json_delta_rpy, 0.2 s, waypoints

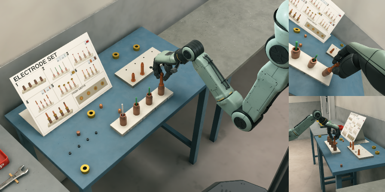R 558 -147 138, 6 -1 -100, 94 -32 6, 9, tips 19 41 148, 32 70 150, 7 68 149, -14 52 67. Base. Camera 103 1056 1402, 28 -62 -74, -91 -41 0

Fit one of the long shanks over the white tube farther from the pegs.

{"arm": {"position": {"x": 0.0, "y": 0.0, "z": -0.3}, "grip": 0.14, "thumb": {"thumb_x": 0.1, "thumb_y": -2.9, "thumb_z": 0.0}, "index": {"index_x": 0.0, "index_y": 3.2, "index_z": 0.0}, "middle": {"middle_x": 0.0, "middle_y": 4.7, "middle_z": 0.0}, "ring": {"ring_x": 0.0, "ring_y": 0.1, "ring_z": 0.0}}, "base": {"forward": 0.1, "left": 0.0, "turn_left": 0.0}}
